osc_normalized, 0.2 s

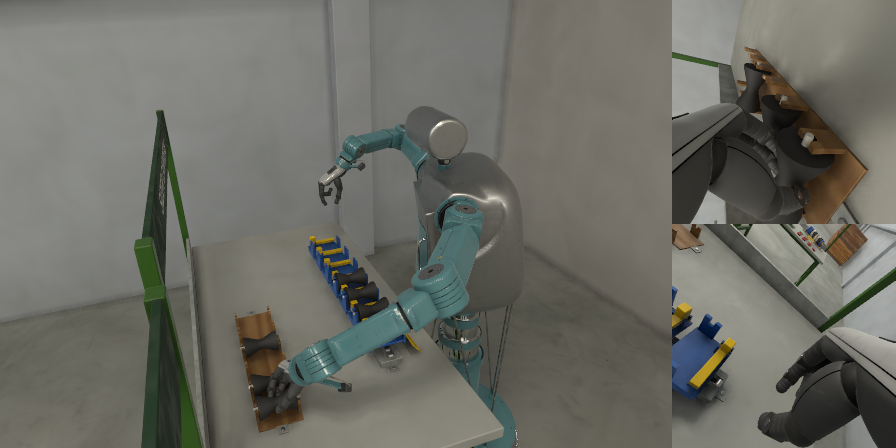R 439 -300 192, 0 0 -100, 97 26 0, 15, tips 15 26 124, 15 68 126, 6 43 74. L 539 535 39, 47 16 -87, -33 94 0, 22, tips 16 -28 124, 21 -64 125, 4 -67 126. Base. Camera 345 1341 849, 4 -91 -42, -100 -2 -5

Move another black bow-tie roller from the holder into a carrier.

[0.000, 0.000, 0.000, 0.000, 0.000, 0.000, 0.68, 0.000, 0.000, 0.000, 0.000, 0.000, 0.000, 0.000, 0.000, 0.000, -0.009, -0.056, 0.223, 0.000, 0.000, 0.000, 0.84, 0.000, 0.000, 0.000, 0.000, 0.000, 0.000, 0.000, 0.000, 0.000, 0.000, 0.000, 0.000]
